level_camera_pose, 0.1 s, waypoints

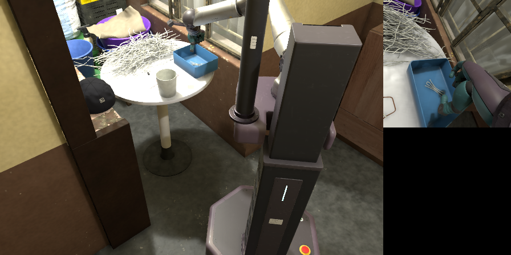R -7 795 1416, 1 100 0, 17 -1 99, 30, tips 16 16 107, 16 78 108, 7 44 74, -10 40 66, -21 39 59. Camera 1629, -1 69 73, 100 2 0
R498699604501600500517499599030t500500500i500500500m500500500r500500500l500500500

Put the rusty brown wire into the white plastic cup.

R493698601501600500498500600031t500499500l501500499
